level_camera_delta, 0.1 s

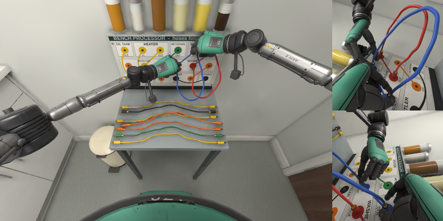R 132 329 540, -16 70 70, -96 -27 5, 10, tips 15 29 125, 15 65 125, 6 43 74, -10 41 66, -21 40 59. L 48 412 534, 39 62 68, -82 57 -6, 0, tips 15 -37 124, 16 -57 126, 6 -44 75, -10 -40 66, -22 -39 59. Base. Head 0 50. Camera 579, 0 80 60, 100 0 0

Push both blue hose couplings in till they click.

R500500500500500500501t500500500i500500500m500500500r500500500l500500499 L500499501t501498499i501505498m500500499r500500499l500500500 B500500500
